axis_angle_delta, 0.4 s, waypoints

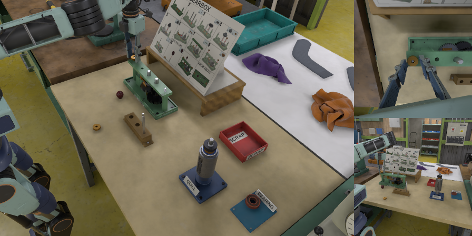R 623 66 145, 0 1 -100, 17 -99 -1, 37. Base. Camera 65 -837 826, 48 52 -71, 76 -64 5

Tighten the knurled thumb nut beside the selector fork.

position: 0.0 0.0 0.0; rotation: 0.03 -0.19 0.98 0.1; gripper: 0.0
base: 0.0 0.0 0.0
